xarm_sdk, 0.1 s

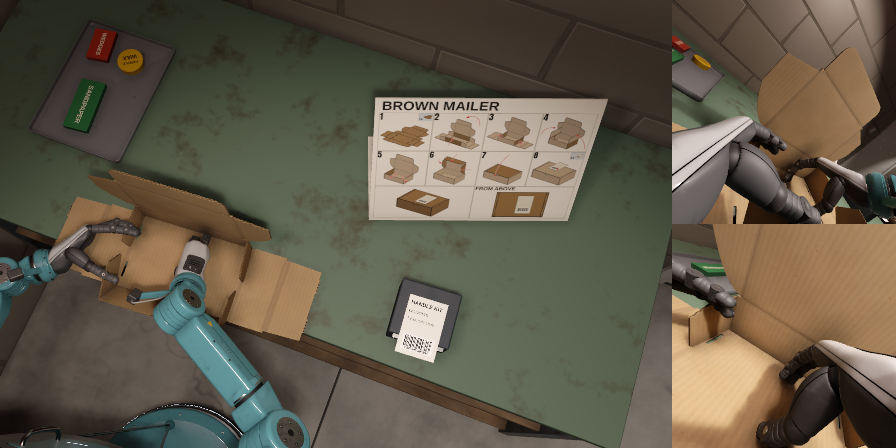R 513 45 839, 2 24 -97, 100 5 3, 63, tips 15 8 124, 21 85 125, 4 87 124. L 472 158 906, 7 -100 -5, -100 -7 4, 86, tips 18 3 126, 21 -95 127, 5 -101 126. Base. Camera 324 -338 2173, 27 10 -96, 36 -93 0
right.set_servo_cartesian([513.1, 44.7, 838.5, 178.0, -13.9, 93.5])
right.set_gripper_position(556)
right.move_thumb(14.7, 8.3, 123.9)
right.move_index(20.9, 84.9, 125.4)
right.move_middle(4.3, 87.3, 124.5)
left.set_servo_cartesian([471.7, 157.9, 906.5, 139.3, -86.3, -45.3])
left.set_gripper_position(759)
left.move_thumb(18.0, 2.8, 125.6)
left.move_index(20.8, -95.3, 126.7)
left.move_middle(4.9, -100.5, 125.6)
base.move(0.0, 0.0, 0.0)

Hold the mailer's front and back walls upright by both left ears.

right.set_servo_cartesian([509.9, 43.2, 822.0, 178.6, -13.7, 93.1])
right.set_gripper_position(538)
right.move_thumb(14.9, 9.7, 124.1)
right.move_index(20.8, 84.4, 125.4)
right.move_middle(4.5, 84.2, 124.8)
left.set_servo_cartesian([474.5, 158.9, 900.4, 143.1, -86.3, -49.4])
left.set_gripper_position(250)
left.move_thumb(17.0, -38.5, 124.6)
left.move_index(19.9, -69.0, 126.7)
left.move_middle(4.4, -85.3, 125.6)
base.move(0.0, -0.1, 0.0)
